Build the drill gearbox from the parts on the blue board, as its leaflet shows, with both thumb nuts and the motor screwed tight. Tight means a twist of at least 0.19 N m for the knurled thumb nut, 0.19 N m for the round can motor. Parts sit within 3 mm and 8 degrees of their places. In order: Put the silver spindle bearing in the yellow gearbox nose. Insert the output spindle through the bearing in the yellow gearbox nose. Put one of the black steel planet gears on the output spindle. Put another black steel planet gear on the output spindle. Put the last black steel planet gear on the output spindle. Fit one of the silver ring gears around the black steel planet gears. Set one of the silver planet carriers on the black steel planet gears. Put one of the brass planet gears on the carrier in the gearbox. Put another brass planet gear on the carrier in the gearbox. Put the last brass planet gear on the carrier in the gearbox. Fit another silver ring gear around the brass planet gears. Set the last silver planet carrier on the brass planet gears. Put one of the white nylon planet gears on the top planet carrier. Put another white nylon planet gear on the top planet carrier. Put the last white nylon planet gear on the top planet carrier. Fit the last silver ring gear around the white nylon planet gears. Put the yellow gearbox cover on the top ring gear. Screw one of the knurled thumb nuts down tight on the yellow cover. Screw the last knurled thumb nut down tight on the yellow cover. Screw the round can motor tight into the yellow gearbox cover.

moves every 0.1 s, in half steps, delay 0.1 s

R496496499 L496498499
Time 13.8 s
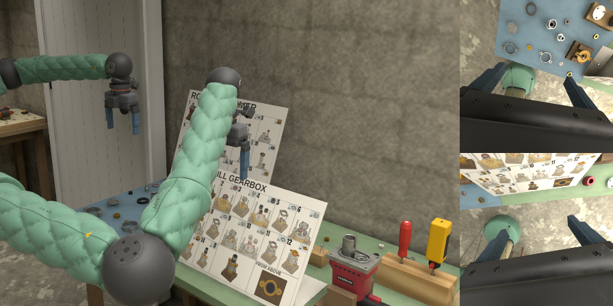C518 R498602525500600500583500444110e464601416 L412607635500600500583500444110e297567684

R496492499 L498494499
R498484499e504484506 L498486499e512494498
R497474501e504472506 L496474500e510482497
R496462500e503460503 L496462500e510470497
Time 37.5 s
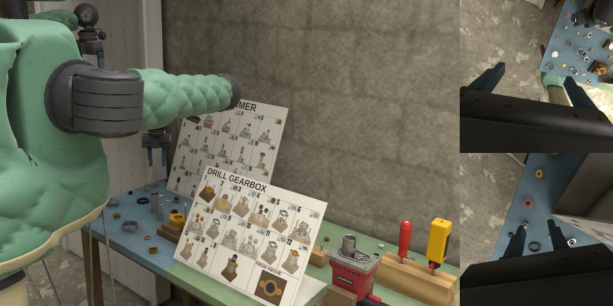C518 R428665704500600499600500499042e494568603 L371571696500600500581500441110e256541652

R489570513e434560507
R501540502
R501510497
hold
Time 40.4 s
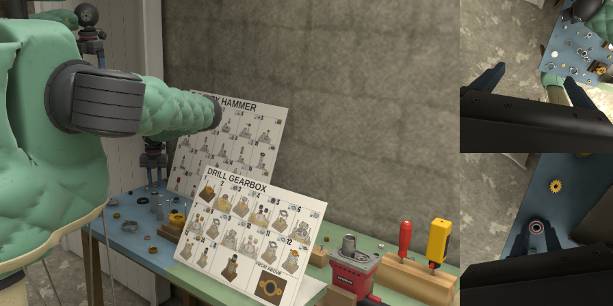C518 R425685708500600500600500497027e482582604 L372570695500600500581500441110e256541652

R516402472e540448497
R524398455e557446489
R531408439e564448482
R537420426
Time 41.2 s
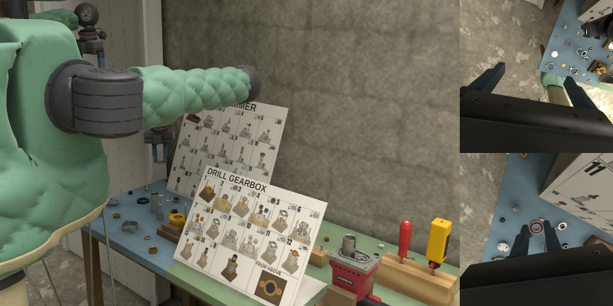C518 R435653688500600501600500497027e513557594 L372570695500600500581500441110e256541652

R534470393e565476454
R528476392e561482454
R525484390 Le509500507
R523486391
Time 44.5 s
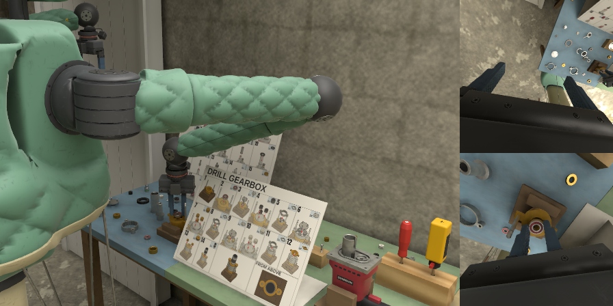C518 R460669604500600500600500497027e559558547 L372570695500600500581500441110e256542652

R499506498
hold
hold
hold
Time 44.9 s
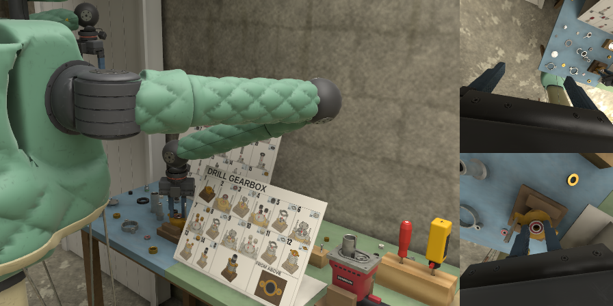C518 R460670604500600500600500497027e558559547 L372570695500600500581500441110e256542652

R501498497500498500510
R501498497500498500508
hold
hold
R501484497
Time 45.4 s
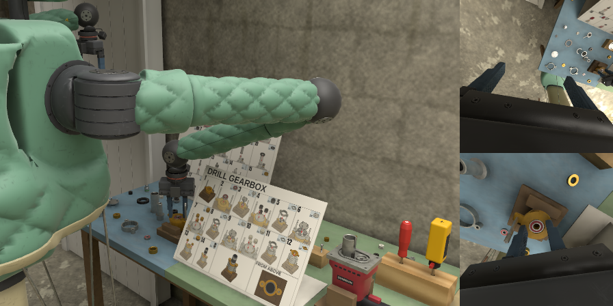C518 R460671604500600500600500497035e558559548 L372570695500600500581500441110e256542652

R501462497
R502434499e505458497
R504412500e506442494
R520412509e511444484
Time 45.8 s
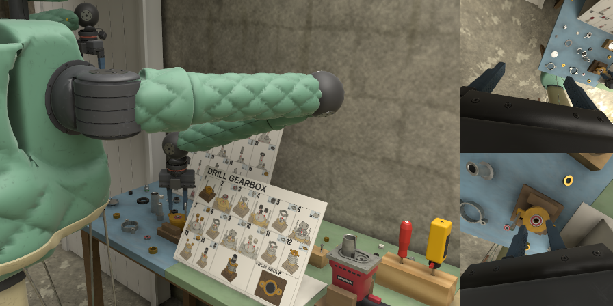C518 R461661604500600500600500497035e559555546 L372570695500600500581500441110e256542652

R542432524e513454476
R557454545e511470479
R558468565e501480497
R551476581e490486518
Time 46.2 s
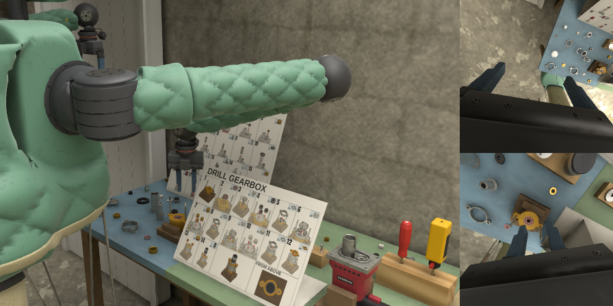C518 R469649611500600500600500497035e562545542 L372570695500600500581500441110e256542652

R543484591e484494531
R534498592e476510542
R529512595e472518550
R520526579 Le512500509
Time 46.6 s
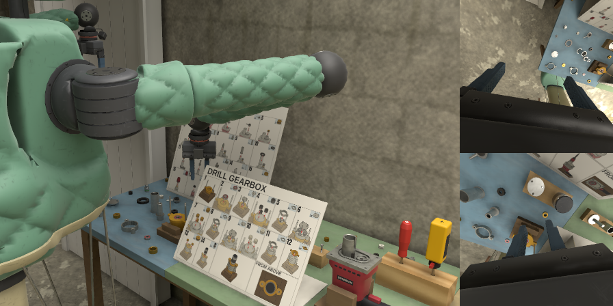C518 R478647630500600499600500497035e560542546 L372571695500600500581500441110e256541652

R513534557
R509528534
R503516510
hold
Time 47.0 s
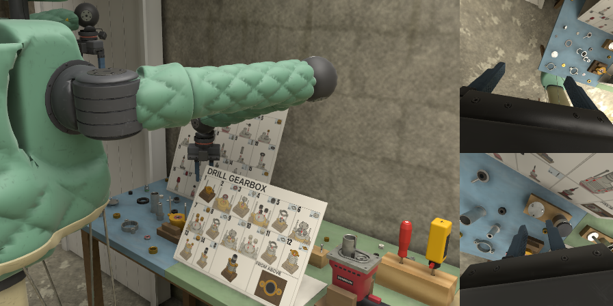C518 R480654641500600499600500497035e556546553 L372570695500600500581500441110e256541652

hold
hold
R499498498
R499502498500500500525
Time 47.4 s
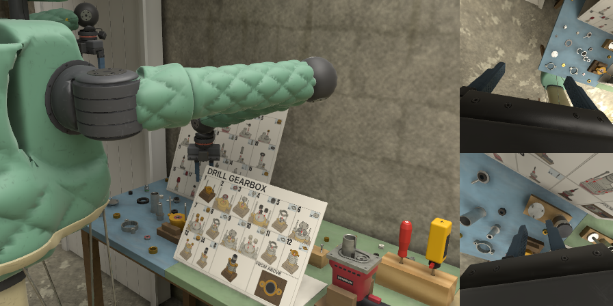C518 R480654641500600500600500497035e556547553 L372570695500600500581500441110e256541652

R501520497
R501542497
R501560497
R501564497
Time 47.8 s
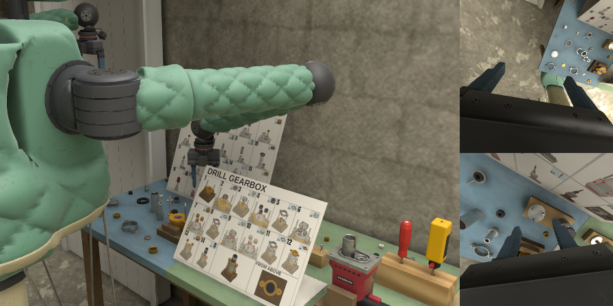C518 R480660641500600500600500497060e555550554 L372570695500600500581500441110e256541652

R500568496e485544518
R501564497
R501548497
R500532496
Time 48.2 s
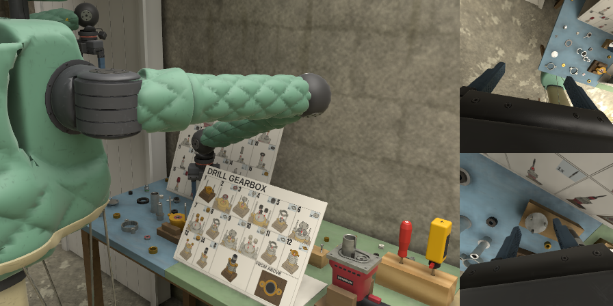C518 R480674641500600499600500497060e553558556 L372570695500600500581500441110e256541652

R501514497
hold
hold
hold
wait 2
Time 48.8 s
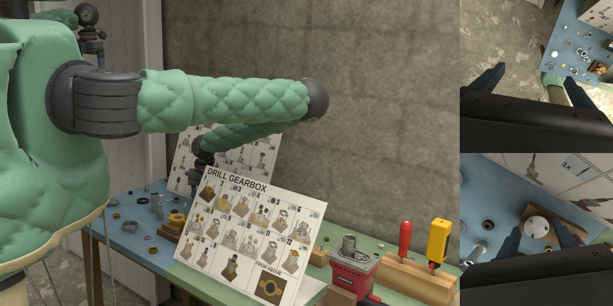C518 R480677641500600500600500497060e553561556 L372570695500600500581500441110e256541652

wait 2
R501496497500500500460
R501496497500500500460
R501496497500500500460
R501498497500500500460
R501498497502500499490
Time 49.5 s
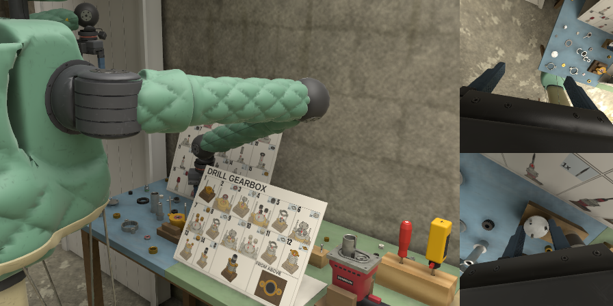C518 R480677641500600500600500497044e553561556 L372570695500600500581500441110e256541652

R501498497502500499490
R501482497501500502490
R501456497
R498424492e505462497
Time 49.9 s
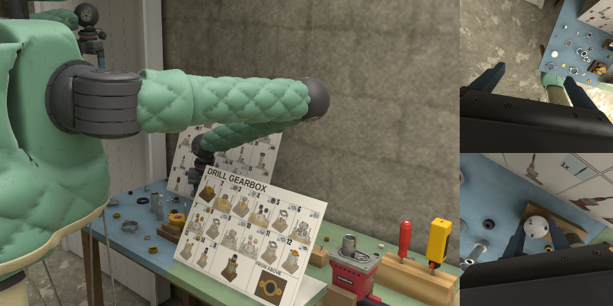C518 R480675641500600500600500497044e553561556 L372570695500600500581500441110e256541652

R492402484e505446497
R482394466e510440489
R470406443
R461420423
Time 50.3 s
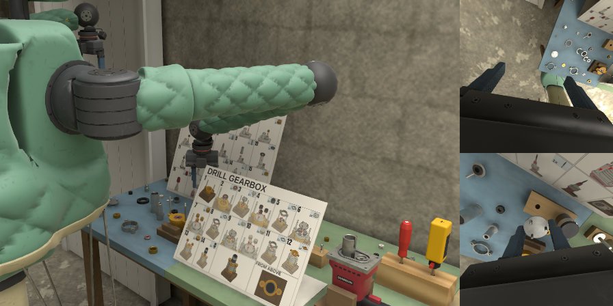C518 R478656636500600501600500497044e556549552 L372570695500600500581500441110e256541652

R455434410
R451446403e509476480
R449460400e504476488
R451490406e505498492
